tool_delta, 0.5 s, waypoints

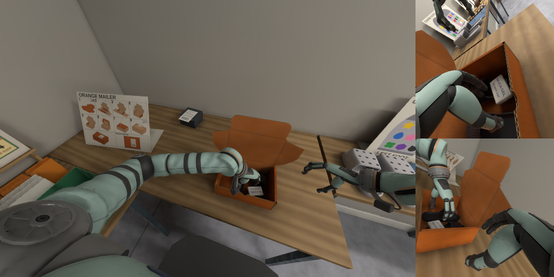R 352 454 231, -43 90 5, -39 -24 89, 54, tips 13 6 104, 18 73 105, 3 73 105. L 151 545 266, 0 100 0, -97 -1 -24, 54, tips 13 -5 105, 18 -75 106, 3 -70 105. Base. Camera 1426, -2 71 70, 100 3 0

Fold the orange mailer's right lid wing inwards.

R486511490474528523501t500500500i500500500m500500500 L487517504499500484488t500494500i500505500m500510500 B500500500
